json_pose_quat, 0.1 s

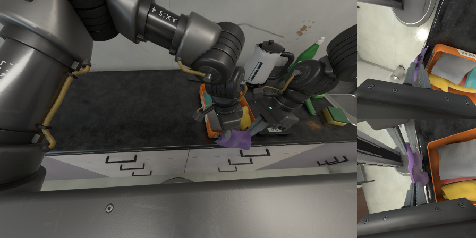R 312 -282 139, -18 29 -94, 98 3 -18, 4. L 312 -187 137, -18 -29 -94, 98 -2 -18, 10. Base. Head -3 56. Camera 121 -4 522, 56 -3 -83, -5 -100 0
{"right": {"position": [0.312, -0.282, 0.139], "rotation": [0.168, -0.697, -0.696, -0.038], "gripper": 0.004}, "left": {"position": [0.312, -0.187, 0.137], "rotation": [0.037, 0.695, 0.698, -0.169], "gripper": 0.010}, "base": [0.000, 0.000, 0.000], "head": [-0.054, 0.979]}

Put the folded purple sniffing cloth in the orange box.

{"right": {"position": [0.316, -0.285, 0.123], "rotation": [0.174, -0.697, -0.695, -0.033], "gripper": 0.000}, "left": {"position": [0.316, -0.188, 0.123], "rotation": [0.032, 0.696, 0.696, -0.175], "gripper": 0.006}}
